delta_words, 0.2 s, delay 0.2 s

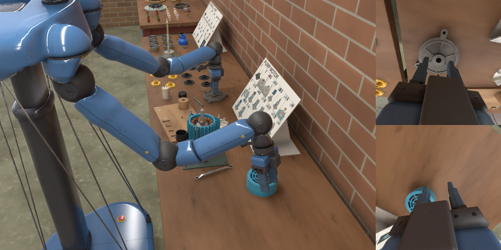R 251 794 848, 20 97 -17, -64 0 -77, 46. L 123 852 1646, 0 100 0, 11 0 -99, 48. Base. Camera 906, -1 55 84, 100 2 0

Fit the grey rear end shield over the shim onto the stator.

R down 1 L left 1 down 16 near 2 B500500500
